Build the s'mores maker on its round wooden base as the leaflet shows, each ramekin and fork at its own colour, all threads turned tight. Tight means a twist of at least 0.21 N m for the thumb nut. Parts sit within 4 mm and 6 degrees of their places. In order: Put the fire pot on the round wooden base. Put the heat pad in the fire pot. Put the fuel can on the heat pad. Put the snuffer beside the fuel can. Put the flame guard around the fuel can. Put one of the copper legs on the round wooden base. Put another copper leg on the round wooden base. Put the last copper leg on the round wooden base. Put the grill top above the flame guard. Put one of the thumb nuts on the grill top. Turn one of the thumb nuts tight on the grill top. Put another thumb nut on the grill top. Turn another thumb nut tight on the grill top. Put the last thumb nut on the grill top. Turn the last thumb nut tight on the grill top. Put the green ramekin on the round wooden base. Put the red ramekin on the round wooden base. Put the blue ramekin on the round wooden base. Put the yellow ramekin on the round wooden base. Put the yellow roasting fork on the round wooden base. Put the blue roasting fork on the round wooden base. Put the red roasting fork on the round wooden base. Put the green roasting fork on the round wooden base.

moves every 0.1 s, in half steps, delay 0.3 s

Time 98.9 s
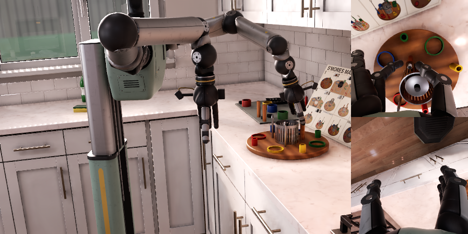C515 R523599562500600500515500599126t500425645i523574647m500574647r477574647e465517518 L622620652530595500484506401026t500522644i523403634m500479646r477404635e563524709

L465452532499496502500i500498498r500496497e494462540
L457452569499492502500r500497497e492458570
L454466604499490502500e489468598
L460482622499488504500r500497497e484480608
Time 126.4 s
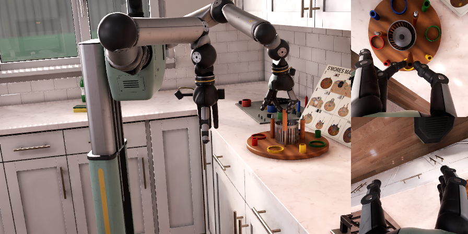C515 R523599562500600500515500599126t500425645i523574647m500574647r477574647e465517518 L600604632514597517568503427012t500517645i523413641m500487645r477416643e550512679

L498542501
L498534501t500494498m500509496
L497518503m500509497
L495506503m500508497
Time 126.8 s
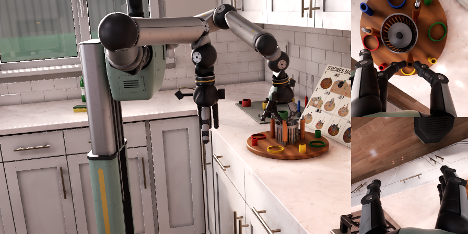C515 R523599562500600500515500599126t500425645i523574647m500574647r477574647e465517518 L600615632514597518569503427012t500517645i523413641m500487646r477416643e552518678

Lt500495498
Li500498499
Lt500496499m500506498r500496497
Lt500499500i500499500m500502500r500498499
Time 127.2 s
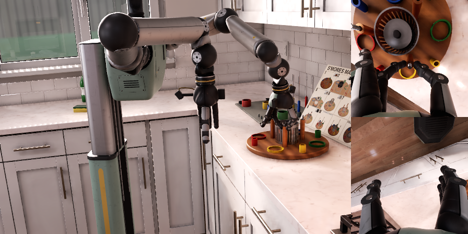C515 R523599562500600500515500599126t500425645i523574647m500574647r477574647e465517518 L600620632514597518568503427012t500517645i523413641m500487646r477416643e552521678

Lt500501500i500501501m500499500r500499500
hold
Lt500501500m500499500
L499498504t500501500
Lt500503500i500497498m500496500r500497498
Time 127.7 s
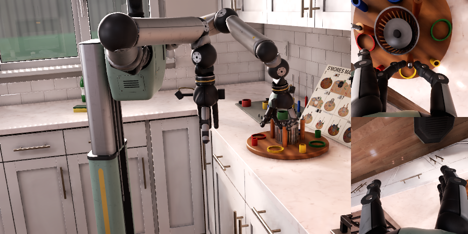C515 R523599562500600500515500599126t500425645i523574647m500574647r477574647e465517518 L600620632514597518568503427014t500518645i523412641m500486646r477416643e552521678

Lt500505500i500493495m500494500r500492495
Lt500504500i500492494r500489493
Li500492494r500491493
Li500491493
Li500492494r500496497
